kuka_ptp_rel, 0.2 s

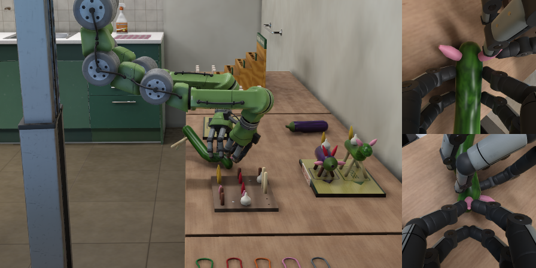R joints 8 3 55 31 163 129 82, 507 -136 55, -18 50 -85, 71 66 24, 2, tips 18 -8 146, 18 10 147, -18 5 145, -18 -5 145. L joints -21 -1 53 37 65 -108 113, 464 -82 36, -18 -47 -86, -47 -73 49, 26, tips 18 21 146, 18 -22 146, -18 -23 146, -18 21 146. Torso joints 772. Base. Camera 142 -1916 646, 14 95 -27, 99 -14 0

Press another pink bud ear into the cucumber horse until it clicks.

R: PTP_REL {A1 -0.54, A2 -0.32, A3 -0.81, A4 0.57, A5 0.83, A6 -1.22, A7 0.99}
R: GRIP(0.0)
L: PTP_REL {A1 0.03, A2 0.08, A3 -0.05, A4 -0.05, A5 0.01, A6 0.00, A7 -0.03}
L: GRIP(11.6)
L: SET_index({index_x 0.0, index_y 0.0, index_z 1.0})
L: SET_middle({middle_x 0.0, middle_y 0.0, middle_z 1.0})
L: SET_ring({ring_x 0.0, ring_y 0.0, ring_z 1.0})
